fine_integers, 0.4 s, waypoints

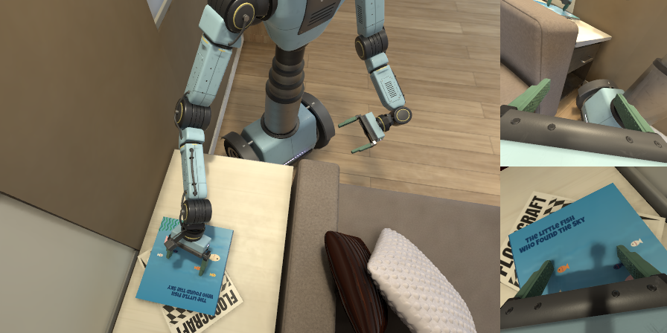R 370 -693 601, 31 -56 -77, -87 -48 0, 110. L 325 68 577, -30 -91 -29, -95 28 11, 110. Camera 585 -574 1505, -37 24 -90, 58 82 -2
37024,-69316,60150,23022,-13573,8258,10995,32524,6811,57661,12248,-15005,7737,11000

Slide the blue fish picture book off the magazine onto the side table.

32313,-61833,58690,22645,-15034,7099,11000,32548,6772,57643,12265,-15009,7721,11000
